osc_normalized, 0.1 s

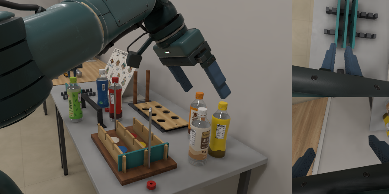R 502 -392 1117, 54 -19 -82, 5 98 -19, 110. L 433 646 900, 5 48 -88, 99 -12 -1, 19. Base. Camera 178 -758 1262, 44 83 -33, 89 -46 2

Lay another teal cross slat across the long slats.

[0.000, 0.000, 0.000, 0.000, 0.000, 0.000, -1.00, -0.004, 0.107, -0.095, 0.005, -0.004, 0.051, 0.66, 0.000, 0.000, 0.000]
